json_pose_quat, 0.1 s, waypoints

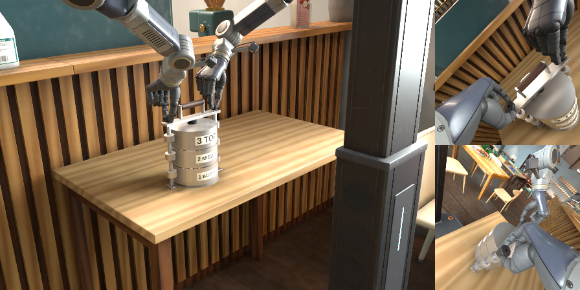R 483 -91 221, -4 11 -99, -32 94 11, 11, tips 14 29 124, 16 66 126, 7 44 65, -10 41 57, -22 41 53. L 484 83 221, 11 -2 -99, -97 23 -12, 11, tips 15 -28 124, 15 -64 125, 7 -44 64, -9 -41 58, -21 -41 52. Base. Camera -528 814 579, 70 -63 -34, -68 -74 -2
{"right": {"position": [0.483, -0.091, 0.221], "rotation": [0.011, 0.162, -0.985, -0.056], "gripper": 0.011, "thumb": [0.014, 0.029, 0.124], "index": [0.016, 0.066, 0.126], "middle": [0.007, 0.044, 0.065], "ring": [-0.010, 0.041, 0.057], "little": [-0.022, 0.041, 0.053]}, "left": {"position": [0.484, 0.083, 0.221], "rotation": [0.037, -0.618, 0.784, -0.045], "gripper": 0.011, "thumb": [0.015, -0.028, 0.124], "index": [0.015, -0.064, 0.125], "middle": [0.007, -0.044, 0.064], "ring": [-0.009, -0.041, 0.058], "little": [-0.021, -0.041, 0.052]}, "base": [0.000, 0.000, 0.000]}

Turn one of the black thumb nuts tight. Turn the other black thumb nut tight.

{"right": {"rotation": [-0.016, -0.231, -0.971, -0.057], "gripper": 0.000, "thumb": [0.017, 0.048, 0.118], "index": [0.018, 0.046, 0.120], "middle": [0.007, 0.045, 0.062], "ring": [-0.011, 0.042, 0.056], "little": [-0.021, 0.042, 0.051]}, "left": {"position": [0.485, 0.083, 0.221], "rotation": [0.017, -0.270, 0.961, -0.061], "gripper": 0.000, "thumb": [0.017, -0.045, 0.118], "index": [0.018, -0.046, 0.119], "middle": [0.007, -0.045, 0.063], "ring": [-0.010, -0.042, 0.057]}}
